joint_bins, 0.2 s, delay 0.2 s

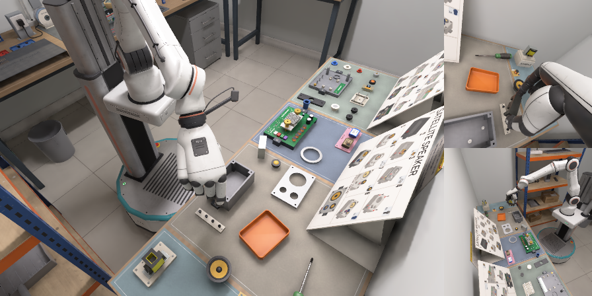R joints 34 18 98 -28 35 23, 602 -386 1003, 1 2 -100, 62 -78 -1, 30, tips 22 31 177, 22 101 178, 9 64 89, -15 61 79, -31 60 72. Torso joints 494. Camera 815 -714 1609, -32 58 -75, 90 43 -5

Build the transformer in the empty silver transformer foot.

135 137 116 109 146 155 28 128 128 128 128 128 128 128 128 128 128 128 128 128 128 128 128
